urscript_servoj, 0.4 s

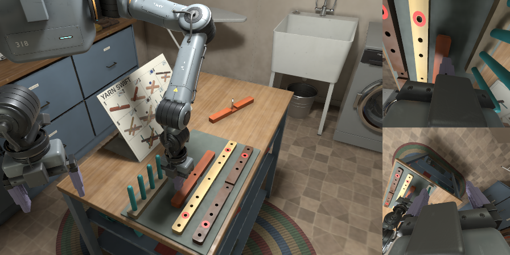R joints 83 -15 6 10 -64 -98 78, 659 -11 330, 0 0 -100, 0 -100 0, 94. L joints 86 40 -123 85 -54 -1 87, 493 298 57, 0 0 -100, -76 -66 0, 0. Torso joints 785. Base. Camera 1119 132 789, -75 26 -61, 35 94 -3
servoj([1.4524, -0.2682, 0.1024, 0.1806, -1.1168, -1.7183, 1.3671]) # right
rq_move(0) # right
servoj([1.4977, 0.6976, -2.1485, 1.4921, -0.9455, -0.0122, 1.5230]) # left
rq_move(255) # left
set_torso([0.785])
set_base([0.000, 0.000, 0.0000])

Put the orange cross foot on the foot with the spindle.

servoj([1.4519, -0.2674, 0.1010, 0.1812, -1.1162, -1.7181, 1.3659]) # right
servoj([1.5004, 0.8382, -2.1132, 1.5651, -0.9809, -0.0428, 1.4504]) # left
rq_move(147) # left
